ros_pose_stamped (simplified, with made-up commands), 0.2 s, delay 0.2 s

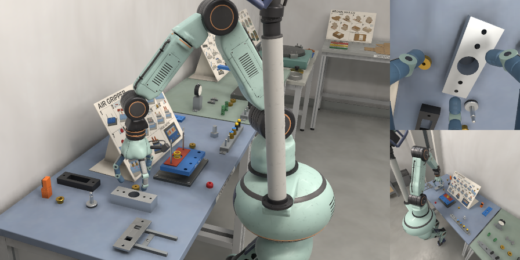R 337 234 80, -1 -1 -100, 20 98 -1, 83, tips 0 -50 147, 43 25 146, -43 25 146. Base. Camera -201 1256 768, 30 -86 -41, -94 -34 3
pose: {position: {x: 0.3371, y: 0.2336, z: 0.0799}, orientation: {x: -0.100, y: -0.995, z: 0.006, w: 0.003}}
gripper: {position: 0.0833}
thumb: {thumb_x: 0.0000, thumb_y: -0.0497, thumb_z: 0.1466}
index: {index_x: 0.0430, index_y: 0.0247, index_z: 0.1462}
middle: {middle_x: -0.0429, middle_y: 0.0249, middle_z: 0.1465}
base: {forward: 0.0000, left: 0.0000, turn_left: 0.000}

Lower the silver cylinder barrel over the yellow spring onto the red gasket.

pose: {position: {x: 0.3418, y: 0.2677, z: 0.0594}, orientation: {x: -0.003, y: -1.000, z: 0.001, w: 0.002}}
thumb: {thumb_x: 0.0000, thumb_y: -0.0496, thumb_z: 0.1464}
index: {index_x: 0.0434, index_y: 0.0247, index_z: 0.1462}
middle: {middle_x: -0.0430, middle_y: 0.0246, middle_z: 0.1462}
base: {forward: -0.0001, left: 0.0001, turn_left: 0.000}
